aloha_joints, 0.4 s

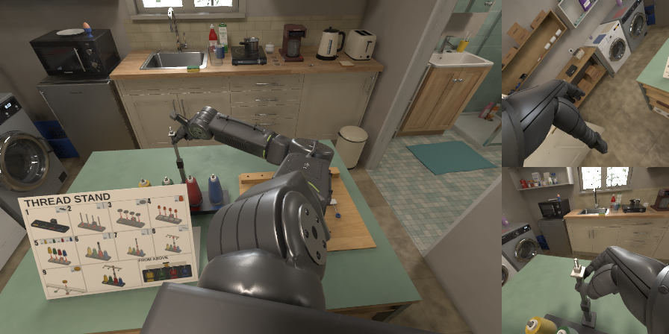R joints -35 61 41 89 46 -41 85, 427 -676 265, 68 16 -71, 19 -98 -3, 0, tips 13 29 104, 14 46 105, 5 37 55, -8 34 50, -17 32 46. L joints -19 137 54 114 108 -70 61, 447 157 581, 0 0 -100, -100 0 0, 81, tips 13 10 103, 18 -89 104, 3 -90 105, -11 -90 102, -24 -88 86. Torso joints 930. Base. Head -80 42. Camera 67 -84 727, 13 -73 -67, -98 -17 0
[-0.339, 2.400, 0.946, 1.992, 1.890, -1.230, 1.061, 1.00, 0.013, 0.010, 0.103, 0.018, -0.089, 0.104, 0.003, -0.090, 0.105, -0.011, -0.090, 0.102, -0.024, -0.088, 0.086, -0.612, 1.059, 0.717, 1.562, 0.809, -0.708, 1.485, 0.00, 0.013, 0.029, 0.104, 0.014, 0.046, 0.105, 0.005, 0.037, 0.055, -0.008, 0.034, 0.050, -0.017, 0.032, 0.046, 0.930, 0.000, 0.000, 0.000, -1.397, 0.734]

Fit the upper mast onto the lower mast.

[-0.341, 2.403, 0.946, 1.990, 1.890, -1.229, 1.061, 1.00, 0.013, 0.010, 0.103, 0.018, -0.089, 0.104, 0.003, -0.090, 0.105, -0.011, -0.090, 0.102, -0.024, -0.088, 0.086, -0.598, 1.052, 0.689, 1.548, 0.796, -0.689, 1.489, 0.00, 0.014, 0.039, 0.101, 0.016, 0.037, 0.101, 0.005, 0.037, 0.055, -0.008, 0.034, 0.050, -0.017, 0.032, 0.046, 0.930, 0.000, 0.000, 0.000, -1.397, 0.734]
